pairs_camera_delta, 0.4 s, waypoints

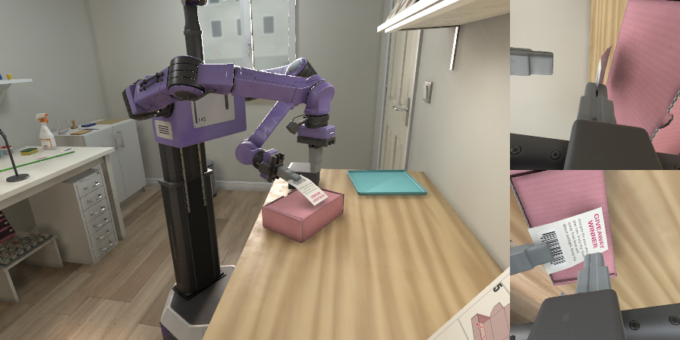R 174 -7 899, 5 94 33, 73 19 -65, 0. L 125 28 972, 71 44 -54, -15 85 50, 0. Base. Camera 1305, -5 -94 -33

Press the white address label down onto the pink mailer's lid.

R: position x=+5 y=+68 z=+30 rotation rx=+0.0 ry=+0.5 rz=+0.2 | L: position x=-5 y=+24 z=+14 rotation rx=+0.0 ry=+0.5 rz=+0.2 grip=-1 | base forward=+0 left=+0 turn_left=+0.0
